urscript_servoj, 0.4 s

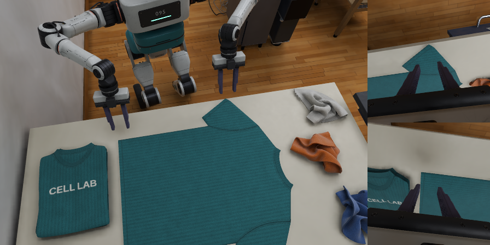R joints 125 50 -116 90 -87 75 -130, 587 -332 912, 40 -9 -91, 22 98 0, 50. L joints 124 34 -116 92 -78 67 -137, 580 163 906, 39 -8 -92, 20 98 0, 50. Torso joints 196. Base. Camera 1138 -237 1871, -43 15 -89, 35 94 -2
servoj([2.1737, 0.8774, -2.0279, 1.5795, -1.5198, 1.3174, -2.2660]) # right
rq_move(155) # right
servoj([2.1695, 0.6020, -2.0234, 1.6135, -1.3651, 1.1658, -2.3948]) # left
rq_move(155) # left
set_torso([0.196])
set_base([0.000, 0.000, 0.0000])

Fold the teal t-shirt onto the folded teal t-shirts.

servoj([2.0230, 0.8162, -2.0366, 1.4250, -1.4908, 1.2394, -2.3677]) # right
servoj([2.0508, 0.5296, -2.0485, 1.5177, -1.3714, 1.1168, -2.4160]) # left
